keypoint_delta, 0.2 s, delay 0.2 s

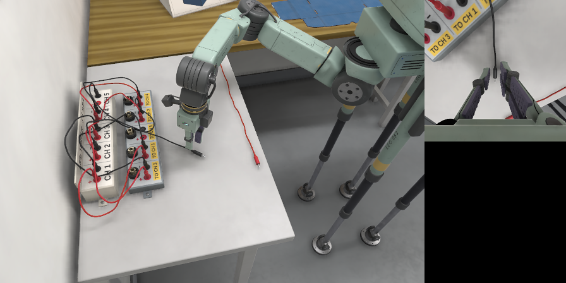R -60 711 558, -9 100 5, 42 0 91, 20. Base. Camera 772, 0 79 61, 100 0 0

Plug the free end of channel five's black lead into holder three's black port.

R502512498506502497507501497 B500500500
